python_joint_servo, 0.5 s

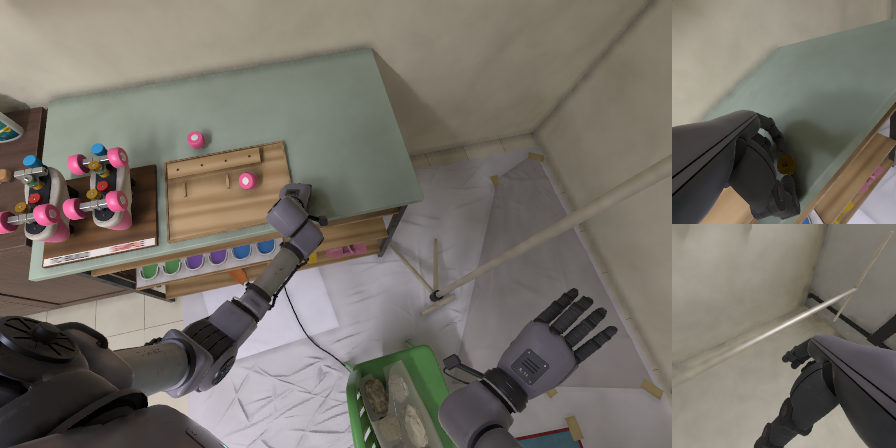R joints -26 0 136 123 21 -151, 444 -255 299, 75 -49 -44, 58 16 80, 96, tips 15 -12 123, 26 105 124, 5 106 125, -16 106 122, -40 102 103. L joints 2 -1 77 -25 -48 42, 480 314 0, 0 -1 -100, -86 -51 0, 19, tips 16 -23 108, 23 -71 109, 5 -44 74, -11 -40 66, -27 -37 59. Torso joints 602. Base. Head 33 69. Camera 207 30 869, 30 20 -93, 54 -84 0
right.servo_j([-0.461, 0.006, 2.373, 2.153, 0.365, -2.635])
right.gripper.move(0.096)
right.move_thumb(0.015, -0.012, 0.123)
right.move_index(0.026, 0.105, 0.124)
right.move_middle(0.005, 0.106, 0.125)
right.move_ring(-0.016, 0.106, 0.122)
right.move_little(-0.040, 0.102, 0.103)
left.servo_j([0.028, -0.012, 1.344, -0.430, -0.842, 0.738])
left.gripper.move(0.019)
left.move_thumb(0.016, -0.023, 0.108)
left.move_index(0.023, -0.071, 0.109)
left.move_middle(0.005, -0.044, 0.074)
left.move_ring(-0.011, -0.040, 0.066)
left.move_little(-0.027, -0.037, 0.059)
torso.move(0.602)
base.move(0.000, 0.000, 0.000)
head.move(0.575, 1.201)

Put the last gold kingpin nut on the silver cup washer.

right.servo_j([-0.462, 0.008, 2.374, 2.154, 0.366, -2.635])
left.servo_j([0.030, -0.011, 1.323, -0.437, -0.825, 0.749])
left.gripper.move(0.013)
left.move_thumb(0.016, -0.027, 0.109)
left.move_index(0.023, -0.066, 0.110)
left.move_middle(0.005, -0.044, 0.073)
left.move_little(-0.027, -0.037, 0.060)
head.move(0.572, 1.200)
